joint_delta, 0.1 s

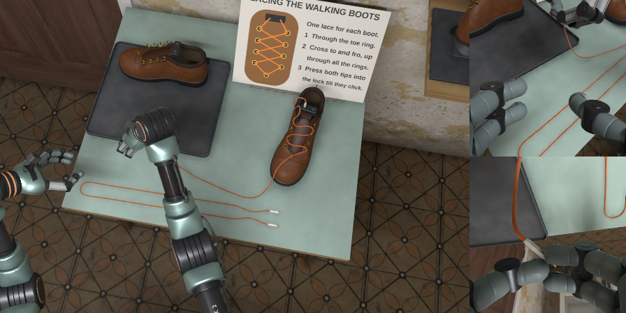R joints 77 -13 55 16 -107 -130, 708 -26 957, 31 39 -87, -86 51 -8, 0, tips 0 -8 128, 12 6 130, -12 3 129. L joints 57 8 92 56 -107 64, 637 117 980, 39 -71 -59, -86 -50 4, 36, tips 0 27 146, 12 -26 147, -12 -26 146. Torso joints 465. Base. Camera 162 -220 2144, 36 -6 -93, -13 -99 1

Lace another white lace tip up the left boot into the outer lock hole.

R515530561606535412500t500502499i500498499m500500500 Lt500500500i500500500m500500500 B500500500
